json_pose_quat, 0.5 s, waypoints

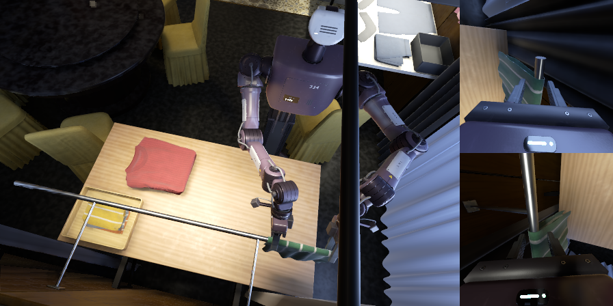R 723 -24 1299, 58 6 -81, -81 1 -58, 45. L 725 172 1299, 64 -10 -76, 76 -1 64, 45. Base. Camera 905 -188 2265, -45 -5 -89, -19 98 4
{"right": {"position": [0.723, -0.024, 1.299], "rotation": [0.238, -0.676, 0.669, -0.196], "gripper": 0.045}, "left": {"position": [0.725, 0.172, 1.299], "rotation": [0.272, 0.680, 0.647, 0.212], "gripper": 0.045}, "base": [0.000, 0.000, 0.000]}

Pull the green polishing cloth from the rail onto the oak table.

{"right": {"position": [0.722, -0.025, 1.299], "rotation": [0.238, -0.676, 0.669, -0.197]}, "left": {"position": [0.725, 0.172, 1.300], "rotation": [0.273, 0.679, 0.647, 0.213]}}
